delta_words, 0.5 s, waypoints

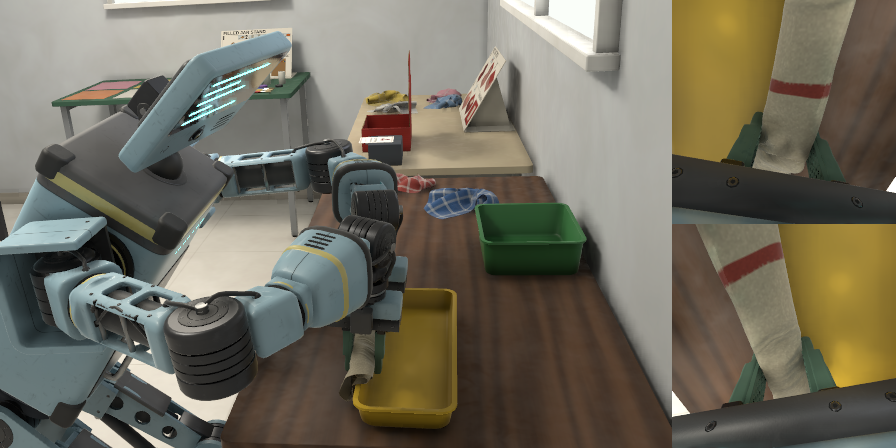R 8 605 972, -6 100 1, 98 6 -17, 35. L 29 605 1102, -6 100 2, -98 -6 18, 42. Base. Camera 645, -2 35 93, 100 6 0

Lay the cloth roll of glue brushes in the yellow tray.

R right 4 down 10 near 1 tipright 1 close 7 L right 4 down 11 near 1 tipnear 1 tipright 1 close 8 B500500500
